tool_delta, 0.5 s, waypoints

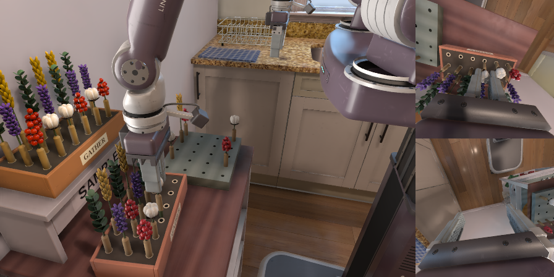R 231 263 970, 0 100 0, -32 0 -95, 94. L -102 353 406, 1 100 0, -13 1 -99, 19. Base. Camera 511, 0 54 84, 100 1 0

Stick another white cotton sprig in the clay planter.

R500500500500500500500 L498501508500500500499 B500500500
